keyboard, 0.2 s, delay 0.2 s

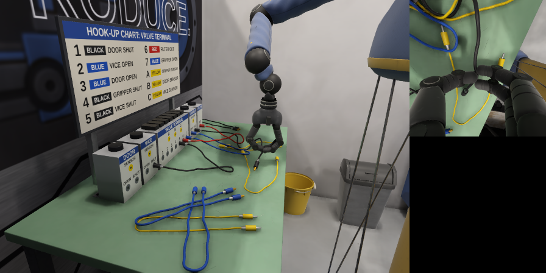R 236 390 924, -1 100 1, 99 1 -11, 0, tips 0 -12 159, 15 7 160, -15 4 158. Base. Camera 1287, 0 33 94, 100 0 0

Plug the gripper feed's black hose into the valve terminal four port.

> f11 w3 e1
